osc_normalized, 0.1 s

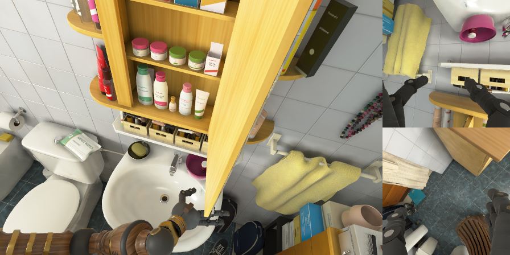R 419 -369 277, 41 -3 -91, -69 -67 -28, 126, tips 0 -75 145, 23 74 147, 0 74 147, -23 74 147. L 704 604 261, 35 84 -43, -92 38 -1, 59, tips 0 39 145, 23 -103 129, 0 -38 147, -23 -100 131. Camera 679 291 999, -10 64 -76, 96 26 9

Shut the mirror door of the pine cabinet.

[0.000, 0.000, 0.000, 0.000, 0.000, 0.000, -1.00, 0.000, 0.000, 0.000, 0.000, 0.000, 0.000, 0.000, 0.000, 0.000, 0.000, 0.000, 0.000, 0.017, -0.145, 0.106, 0.026, -0.001, 0.028, 0.05, 0.000, 0.000, 0.000, 0.000, 0.000, 0.000, 0.000, 0.000, 0.000, 0.000, 0.000, 0.000]
